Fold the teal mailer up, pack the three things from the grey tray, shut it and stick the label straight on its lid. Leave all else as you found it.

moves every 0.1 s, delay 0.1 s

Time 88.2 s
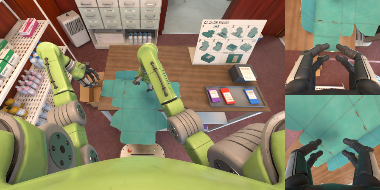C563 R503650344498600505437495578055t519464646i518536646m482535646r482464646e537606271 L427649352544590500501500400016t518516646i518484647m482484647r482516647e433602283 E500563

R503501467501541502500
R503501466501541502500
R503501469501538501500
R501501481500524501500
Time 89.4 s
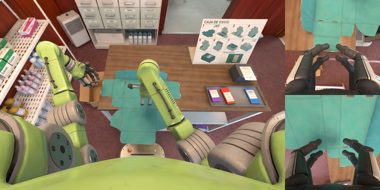C563 R504651324500599510505490599055t519464646i518536646m482535646r482464646e545609252 L429652354544590500500499400016t518516646i518484647m482484647r482516647e433605285 E500563

R498512444508500499500 L527539518501503498500
R498513444508500500500 L522542515501503498500
R497513445507500500500 L513545511
R497513444507499500500 L505540506
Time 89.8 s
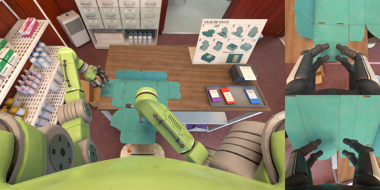C563 R502656302500597523505477597055t519464646i518536646m482535646r482464646e561612238 L438668361547588497495499400016t518516646i518484647m482484647r482516647e434613291 E500563

R496513444507499499500 L501529502
R497515445508500499500 L500515500
R497519447508500500500
R497528459505500500500
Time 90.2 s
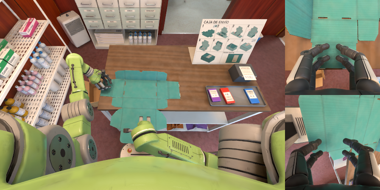C563 R500662281501594535504465594055t519464646i518536646m482535646r482464646e574616247 L438676364547588499496501400016t518516646i518484647m482485646r482517645e433615293 E500563

R496540475
R497545489 Lm500498502r500499502
R498541498 Lr500498502
R499528506 L500512497499501499500m500497502
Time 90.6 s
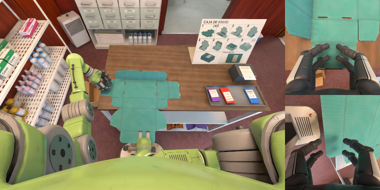C563 R500677271501592538504462592055t519464646i518536646m482535646r482464646e575620251 L438676364546589499496501400016t518516646i518484647m482486646r482517646e434615292 E500563

R500513514 Lm500497502r500498502
R500503518 Lm500497502
R500500520 Lr500498502
R499500516 Lm500496502
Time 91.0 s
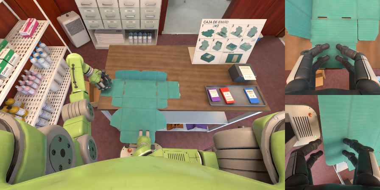C563 R500683276501593537504463593055t519464646i518536646m482535646r482464646e575622247 L438676364546589499495501400016t518516646i518484647m482485646r482516646e434615293 E500563

R499500509 Lr500498502
hold
Rt500505500i500494500m500494500r500507500
Rt500511499i500486498m500486498r500515498
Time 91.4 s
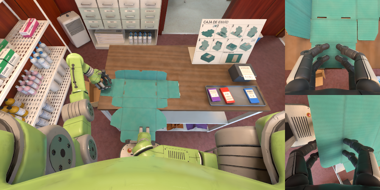C563 R500683279501593537504463593058t519462646i518536646m482535646r482464646e575622247 L438676364546589499496501400016t518516646i518484647m482484646r482515646e434615293 E500563

R499486505501500500500t500516497i500478495m500479495r500521495e499501500 L500513498r500500502
R499465510502500500500t500512498i500487497m500487497r500512497e498504499 Le500504498
R499449513504501500500t500509499i500494499m500494500r500505500
R499444516506501499500i500500501m500501502r500498502 Lr500501502
